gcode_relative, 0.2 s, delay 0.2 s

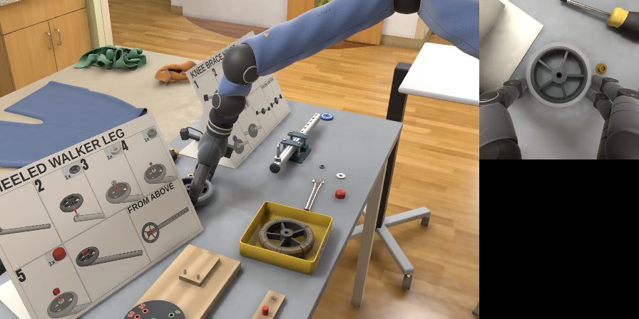R 892 -35 848, 27 16 -95, 50 -86 -1, 112, tips 0 -70 177, 15 68 178, -15 62 178. Base. Camera 116 740 1585, 55 -66 -51, -77 -64 1

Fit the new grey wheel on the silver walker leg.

G91 G1 X-0.9 Y0.0 Z43.0 A0.0 B0.0 C0.0 S96.5
M100 (middle) 0.0 1.5 -0.6
